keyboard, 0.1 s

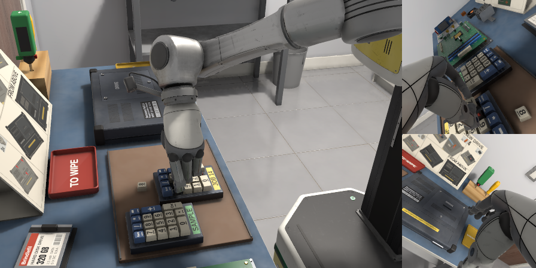R -5 312 1165, 0 100 0, -97 0 -23, 104, tips 9 -10 133, 25 112 135, 7 113 135, -11 113 131. L -33 521 647, 0 100 0, -21 0 98, 3, tips 17 -37 123, 19 -64 124, 7 -48 68, -11 -46 60. Camera 569, 1 54 84, 100 -2 0

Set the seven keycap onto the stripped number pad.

L> a1 f2 q1 x3
